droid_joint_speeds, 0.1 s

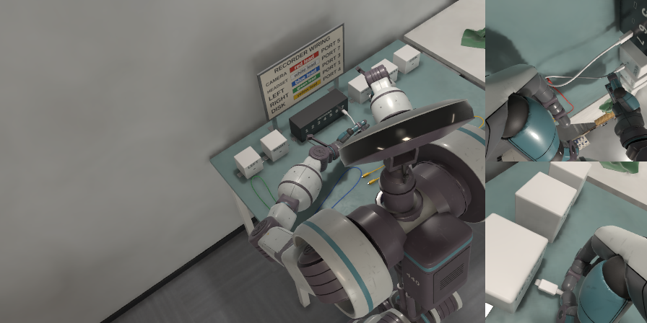R joints 36 16 19 72 -15 -83 69, 707 -605 35, 17 19 -97, 2 -98 -19, 0, tips 23 45 134, 29 63 135, 9 56 79. L joints 51 4 -76 67 126 -28 88, 576 -404 133, -3 -91 42, -2 42 91, 11, tips 21 -36 153, 23 -80 155, 9 -54 93. Torso joints 553. Base. Camera -304 439 1560, 59 -20 -79, -53 -82 -19

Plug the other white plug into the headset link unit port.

[0.02, 0.01, 0.00, -0.05, 0.00, 0.03, 0.00, 1.00, 0.000, 0.000, 0.000, 0.000, 0.000, 0.000, 0.000, 0.000, 0.000, 0.00, 0.00, 0.00, 0.00, 0.00, 0.00, 0.00, 0.91, 0.000, 0.000, 0.000, 0.000, 0.000, 0.000, 0.000, 0.000, 0.000, 0.000, 0.000, 0.000, 0.00]
